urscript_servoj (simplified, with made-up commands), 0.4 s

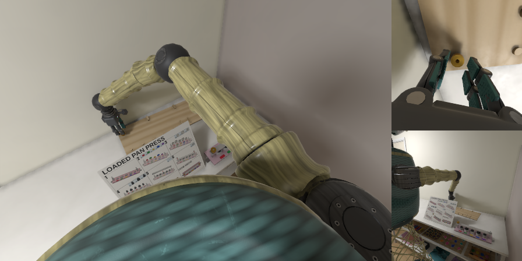R joints 93 -8 46 61 -63 -54 -19, 817 205 62, 1 0 -100, -98 20 -1, 36. Torso joints 836. Base. Head -20 54. Camera 119 -25 854, 55 -20 -81, -34 -94 0
servoj([1.6167, -0.1455, 0.8044, 1.0637, -1.0959, -0.9375, -0.3370])
rq_move(172)
set_torso([0.836])
set_base([0.000, 0.000, 0.0000])
set_head([-0.3514, 0.9480])

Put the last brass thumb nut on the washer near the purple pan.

servoj([1.6082, -0.1481, 0.7987, 1.0566, -1.0951, -0.9336, -0.3313])
set_base([0.000, 0.000, 0.0004])
set_head([-0.3527, 0.9471])
